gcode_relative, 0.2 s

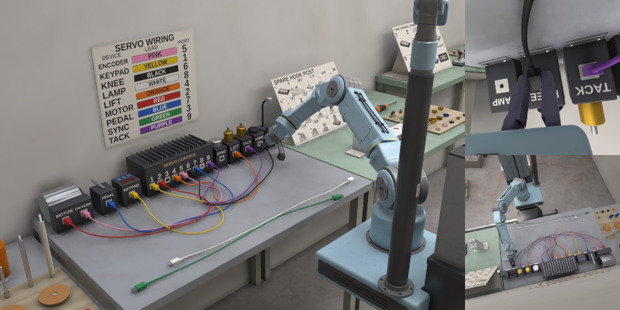R 799 -198 848, 71 -4 -70, 6 100 1, 16. Base. Camera -606 1180 1705, 69 -59 -41, -66 -75 -3

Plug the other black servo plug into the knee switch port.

G91 G1 X-22.7 Y2.0 Z3.0 A0.6 B8.4 C-7.3 S0.0
